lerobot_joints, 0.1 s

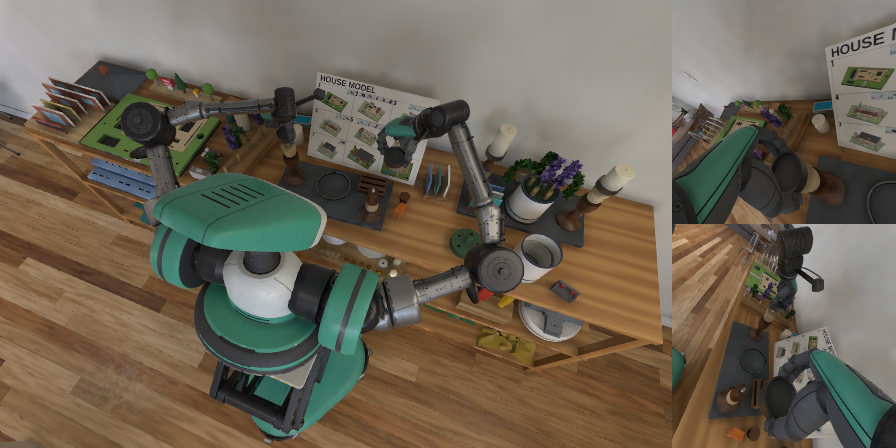R joints 118 58 -71 99 117 -84 -19, 487 -170 1110, 1 0 -100, 38 93 0, 54, tips 15 8 125, 24 76 125, 6 77 125, -11 43 56, -22 42 51. L joints 141 40 -108 108 85 -103 109, 520 175 1039, 0 0 -100, -65 -76 0, 54, tips 15 -10 124, 24 -78 125, 6 -79 125, -10 -42 56, -22 -42 51. Torso joints 172. Base. Camera -128 -265 1815, 45 20 -87, 37 -93 -2
{"right_j1.pos": 117.6, "right_j2.pos": 58.1, "right_j3.pos": -71.2, "right_j4.pos": 98.7, "right_j5.pos": 117.2, "right_j6.pos": -84.4, "right_j7.pos": -19.2, "right_grip.pos": 56, "right_thumb_x.pos": 15.2, "right_thumb_y.pos": 7.6, "right_thumb_z.pos": 124.6, "right_index_x.pos": 23.8, "right_index_y.pos": 76.0, "right_index_z.pos": 125.2, "right_middle_x.pos": 6.4, "right_middle_y.pos": 76.5, "right_middle_z.pos": 124.7, "right_ring_x.pos": -10.6, "right_ring_y.pos": 43.1, "right_ring_z.pos": 56.1, "right_little_x.pos": -22.1, "right_little_y.pos": 41.9, "right_little_z.pos": 51.1, "left_j1.pos": 140.7, "left_j2.pos": 39.8, "left_j3.pos": -107.7, "left_j4.pos": 107.7, "left_j5.pos": 84.9, "left_j6.pos": -102.8, "left_j7.pos": 109.1, "left_grip.pos": 56, "left_thumb_x.pos": 15.1, "left_thumb_y.pos": -9.9, "left_thumb_z.pos": 124.3, "left_index_x.pos": 24.0, "left_index_y.pos": -78.4, "left_index_z.pos": 125.3, "left_middle_x.pos": 6.3, "left_middle_y.pos": -79.0, "left_middle_z.pos": 125.3, "left_ring_x.pos": -10.4, "left_ring_y.pos": -42.4, "left_ring_z.pos": 56.0, "left_little_x.pos": -22.0, "left_little_y.pos": -42.3, "left_little_z.pos": 50.9, "t1.pos": 171.8, "forward.pos": 0.0, "left.pos": 0.0, "turn_left.pos": 0.0}

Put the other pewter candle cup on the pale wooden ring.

{"right_j1.pos": 117.6, "right_j2.pos": 58.1, "right_j3.pos": -71.1, "right_j4.pos": 98.7, "right_j5.pos": 117.2, "right_j6.pos": -84.5, "right_j7.pos": -19.2, "right_grip.pos": 40, "right_thumb_x.pos": 16.3, "right_thumb_y.pos": 23.7, "right_thumb_z.pos": 123.5, "right_index_x.pos": 22.7, "right_index_y.pos": 66.5, "right_index_z.pos": 123.5, "right_middle_x.pos": 6.5, "right_middle_y.pos": 71.1, "right_middle_z.pos": 123.9, "right_ring_x.pos": -10.8, "right_ring_y.pos": 43.3, "right_ring_z.pos": 55.9, "right_little_x.pos": -21.7, "right_little_y.pos": 42.0, "right_little_z.pos": 51.1, "left_j1.pos": 139.9, "left_j2.pos": 39.6, "left_j3.pos": -107.9, "left_j4.pos": 108.0, "left_j5.pos": 84.2, "left_j6.pos": -102.2, "left_j7.pos": 109.9, "left_grip.pos": 41, "left_thumb_x.pos": 16.0, "left_thumb_y.pos": -25.2, "left_thumb_z.pos": 122.8, "left_index_x.pos": 22.8, "left_index_y.pos": -70.2, "left_index_z.pos": 124.4, "left_middle_x.pos": 6.2, "left_middle_y.pos": -71.9, "left_middle_z.pos": 124.0, "left_ring_x.pos": -10.6, "left_ring_y.pos": -42.6, "left_ring_z.pos": 55.9, "left_little_x.pos": -21.6, "left_little_y.pos": -42.3, "left_little_z.pos": 50.8, "t1.pos": 171.7, "forward.pos": -0.1, "left.pos": 0.1, "turn_left.pos": 0.0}
